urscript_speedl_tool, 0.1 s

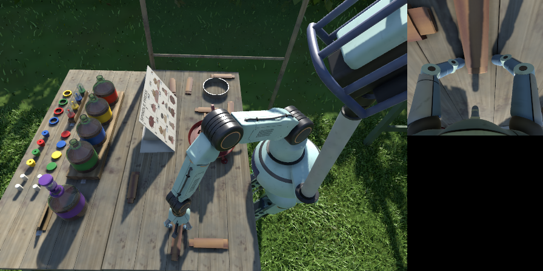R -78 1151 386, -3 100 1, -78 -3 62, 108, tips 0 -29 145, 37 22 147, -98 57 127. Base. Camera 1165, 2 79 61, 100 -3 0

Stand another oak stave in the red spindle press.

speedl(in_tool([0.000, 0.000, 0.000, 0.00, 0.00, 0.00]), a=5)
rq_move(68)
set_thumb([0.000, 0.000, 0.000])
set_index([-0.083, -0.041, 0.000])
set_middle([0.000, 0.000, 0.000])
set_base([0.000, 0.000, 0.00])
